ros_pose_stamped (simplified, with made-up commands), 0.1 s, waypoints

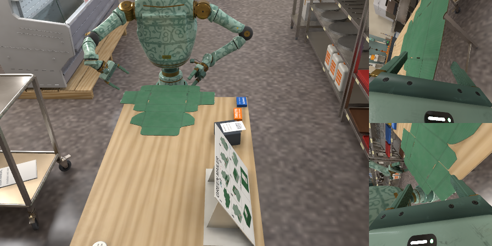R 535 -215 171, -20 67 -71, 63 -47 -62, 95. L 305 162 21, 71 -57 -41, -49 2 -87, 110. Base. Camera 2354 297 1176, -81 -7 -58, -6 100 -4
right_pose: {position: {x: 0.5350, y: -0.2146, z: 0.1714}, orientation: {x: -0.856, y: -0.350, z: -0.038, w: 0.378}}
right_gripper: {position: 0.0954}
left_pose: {position: {x: 0.3052, y: 0.1617, z: 0.0212}, orientation: {x: -0.473, y: 0.696, z: -0.516, w: 0.162}}
left_gripper: {position: 0.1100}
base: {forward: 0.0000, left: 0.0000, turn_left: 0.000}

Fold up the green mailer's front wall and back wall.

right_pose: {position: {x: 0.5358, y: -0.2167, z: 0.1713}, orientation: {x: -0.859, y: -0.345, z: -0.036, w: 0.376}}
left_pose: {position: {x: 0.3576, y: 0.1248, z: 0.0212}, orientation: {x: -0.473, y: 0.696, z: -0.516, w: 0.161}}
base: {forward: 0.0003, left: -0.0001, turn_left: 0.000}
